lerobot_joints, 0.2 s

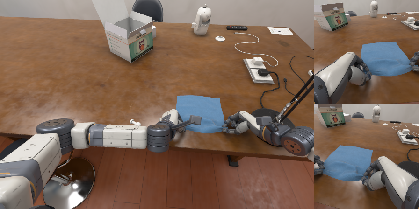R joints 12 81 -43 113 -116 20 -126, 410 -238 11, 5 54 -84, 99 -12 -2, 0, tips 18 37 121, 17 53 122, 6 43 70, -10 40 62, -21 40 56. L joints 50 24 -87 116 7 -76 119, 401 -71 11, 12 -52 -85, -97 -24 1, 0, tips 18 -39 121, 17 -55 122, 6 -44 70, -10 -40 62, -21 -40 56. Torso joints 480. Camera 114 7 514, 61 5 -79, 8 -100 0
{"right_j1.pos": 12.0, "right_j2.pos": 81.3, "right_j3.pos": -42.5, "right_j4.pos": 113.0, "right_j5.pos": -116.1, "right_j6.pos": 19.6, "right_j7.pos": -126.2, "right_grip.pos": 0, "right_thumb_x.pos": 17.8, "right_thumb_y.pos": 37.3, "right_thumb_z.pos": 121.4, "right_index_x.pos": 17.0, "right_index_y.pos": 53.3, "right_index_z.pos": 122.0, "right_middle_x.pos": 6.3, "right_middle_y.pos": 43.4, "right_middle_z.pos": 69.9, "right_ring_x.pos": -9.6, "right_ring_y.pos": 39.9, "right_ring_z.pos": 61.9, "right_little_x.pos": -20.8, "right_little_y.pos": 40.0, "right_little_z.pos": 56.0, "left_j1.pos": 49.9, "left_j2.pos": 24.0, "left_j3.pos": -86.9, "left_j4.pos": 115.7, "left_j5.pos": 6.8, "left_j6.pos": -76.5, "left_j7.pos": 118.7, "left_grip.pos": 0, "left_thumb_x.pos": 17.9, "left_thumb_y.pos": -38.7, "left_thumb_z.pos": 121.4, "left_index_x.pos": 16.7, "left_index_y.pos": -55.0, "left_index_z.pos": 122.1, "left_middle_x.pos": 6.5, "left_middle_y.pos": -43.6, "left_middle_z.pos": 70.0, "left_ring_x.pos": -9.6, "left_ring_y.pos": -40.0, "left_ring_z.pos": 61.9, "left_little_x.pos": -20.9, "left_little_y.pos": -39.7, "left_little_z.pos": 56.0, "t1.pos": 479.7}

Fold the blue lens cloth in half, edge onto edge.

{"right_j1.pos": 12.9, "right_j2.pos": 79.5, "right_j3.pos": -42.7, "right_j4.pos": 111.8, "right_j5.pos": -115.8, "right_j6.pos": 20.9, "right_j7.pos": -127.3, "right_grip.pos": 0, "right_thumb_x.pos": 15.7, "right_thumb_y.pos": 41.7, "right_thumb_z.pos": 120.9, "right_index_x.pos": 16.9, "right_index_y.pos": 50.7, "right_index_z.pos": 121.4, "right_middle_x.pos": 6.3, "right_middle_y.pos": 43.4, "right_middle_z.pos": 66.9, "right_ring_x.pos": -9.6, "right_ring_y.pos": 39.9, "right_ring_z.pos": 58.9, "right_little_x.pos": -20.8, "right_little_y.pos": 40.0, "right_little_z.pos": 54.0, "left_j1.pos": 50.0, "left_j2.pos": 23.6, "left_j3.pos": -86.8, "left_j4.pos": 114.3, "left_j5.pos": 7.1, "left_j6.pos": -75.8, "left_j7.pos": 118.4, "left_grip.pos": 0, "left_thumb_x.pos": 15.9, "left_thumb_y.pos": -43.7, "left_thumb_z.pos": 120.4, "left_index_x.pos": 16.7, "left_index_y.pos": -51.0, "left_index_z.pos": 121.1, "left_middle_x.pos": 6.5, "left_middle_y.pos": -43.5, "left_middle_z.pos": 67.0, "left_ring_x.pos": -9.6, "left_ring_y.pos": -40.0, "left_ring_z.pos": 58.9, "left_little_x.pos": -20.9, "left_little_y.pos": -39.7, "left_little_z.pos": 54.0, "t1.pos": 479.4}
